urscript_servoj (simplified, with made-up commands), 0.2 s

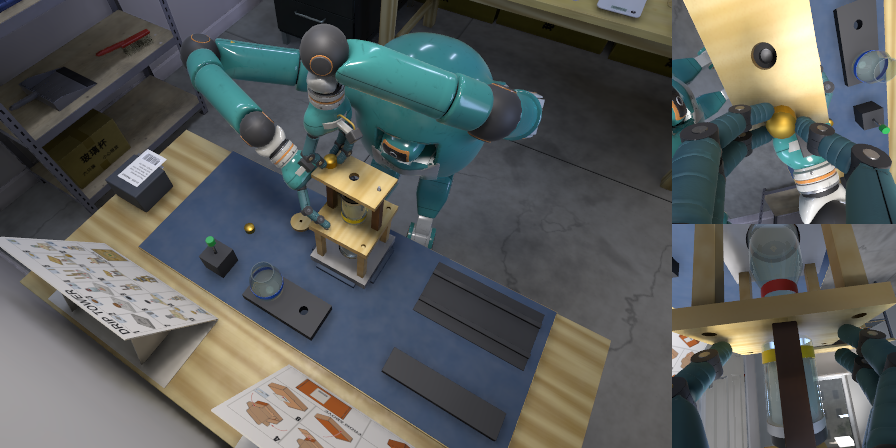R joints 123 93 -79 126 135 -42 -119, 434 -80 192, 10 78 -62, -98 18 8, 92, tips 0 -55 146, 12 54 147, -12 54 146. L joints 156 26 -75 60 -58 110 43, 429 -96 334, 0 -1 -100, 85 -53 1, 17, tips 0 17 144, 12 -16 146, -12 -17 146. Torso joints 360. Base. Camera 913 129 943, -48 -22 -85, -37 93 -3
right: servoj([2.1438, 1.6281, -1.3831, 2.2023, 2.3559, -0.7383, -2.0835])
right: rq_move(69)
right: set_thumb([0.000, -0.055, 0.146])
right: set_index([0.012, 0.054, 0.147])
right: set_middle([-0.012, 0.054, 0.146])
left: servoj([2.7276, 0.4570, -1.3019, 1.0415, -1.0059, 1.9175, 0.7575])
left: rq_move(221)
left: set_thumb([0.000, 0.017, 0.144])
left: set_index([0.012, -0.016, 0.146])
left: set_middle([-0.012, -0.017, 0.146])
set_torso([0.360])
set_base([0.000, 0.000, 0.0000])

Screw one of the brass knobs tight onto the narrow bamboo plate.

right: servoj([2.1375, 1.6224, -1.3929, 2.2070, 2.3408, -0.7344, -2.0816])
right: set_thumb([0.000, -0.056, 0.146])
right: set_index([0.012, 0.052, 0.147])
left: servoj([2.6942, 0.4414, -1.2238, 1.0398, -1.0733, 1.9594, 0.2666])
left: rq_move(251)
left: set_thumb([0.000, -0.011, 0.129])
left: set_index([0.012, 0.008, 0.135])
left: set_middle([-0.012, 0.007, 0.135])
